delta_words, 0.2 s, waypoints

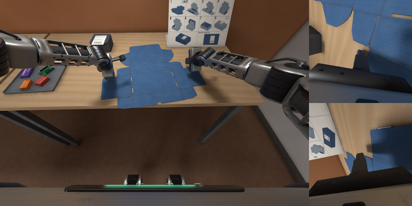R 197 441 612, -15 65 75, 13 76 -63, 0. L -241 454 529, -10 84 53, 16 54 -83, 0. Base. Head 0 55. Camera 479, 0 82 57, 100 0 0

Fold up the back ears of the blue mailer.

R left 4 down 20 away 2 tipaway 0 L right 2 down 10 away 7 tipnear 6 tipright 1 B500500500 E500500
